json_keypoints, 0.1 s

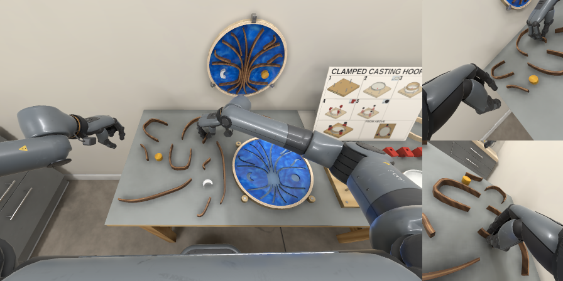R 582 14 24, 3 7 -100, 36 93 7, 0, tips 16 39 123, 24 54 125, 6 54 124, -13 40 62. L 481 326 132, 0 -1 -100, -97 26 0, 10, tips 17 -28 124, 25 -65 125, 6 -44 75, -13 -41 66. Base. Camera 124 -1 611, 59 -1 -81, -2 -100 0
{"right": {"points": [579.3, 6.1, 143.9, 578.7, 5.1, 23.5, 586.0, 23.7, 24.9], "thumb": [16.4, 38.7, 122.7], "index": [24.1, 54.2, 125.2], "middle": [5.6, 54.2, 123.8], "ring": [-13.2, 40.3, 61.8]}, "left": {"points": [480.9, 326.9, 252.5, 466.2, 330.2, 132.5, 495.5, 322.4, 132.5], "thumb": [16.9, -27.7, 123.9], "index": [25.2, -65.2, 124.7], "middle": [5.6, -43.9, 74.8], "ring": [-13.1, -40.6, 66.3]}, "base": [0.0, 0.0, 0.000]}

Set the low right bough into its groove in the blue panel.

{"right": {"points": [579.3, 6.1, 144.2, 578.7, 5.2, 23.8, 586.0, 23.7, 25.3], "thumb": [20.6, 65.5, 111.0], "index": [23.1, 37.5, 117.5], "middle": [5.6, 42.3, 117.1], "ring": [-13.2, 40.3, 58.8]}, "left": {"points": [481.1, 326.7, 252.4, 466.2, 330.0, 132.4, 495.9, 322.2, 132.4], "thumb": [17.2, -27.4, 123.4], "index": [25.5, -65.6, 124.5], "middle": [5.6, -44.0, 74.8], "ring": [-13.4, -40.6, 65.8]}}
